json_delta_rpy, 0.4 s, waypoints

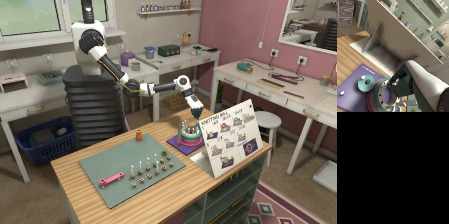R 582 -380 955, 3 -4 -100, 54 -84 6, 0, tips 16 37 125, 17 52 126, 7 45 63, -10 43 56, -22 42 51. Base. Camera 224 -1509 1672, 14 85 -51, 99 -15 2

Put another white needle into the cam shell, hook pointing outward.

{"arm": {"position": {"x": 0.1, "y": -1.3, "z": -9.2}, "rotation": {"roll": 0.8, "pitch": 0.1, "yaw": 0.0}, "thumb": {"thumb_x": 0.3, "thumb_y": 10.9, "thumb_z": -3.9}, "index": {"index_x": 1.0, "index_y": -3.6, "index_z": -2.2}, "middle": {"middle_x": 0.0, "middle_y": 0.1, "middle_z": 0.0}, "ring": {"ring_x": -0.1, "ring_y": 0.2, "ring_z": -0.3}, "little": {"little_x": 0.8, "little_y": -0.9, "little_z": 0.7}}}
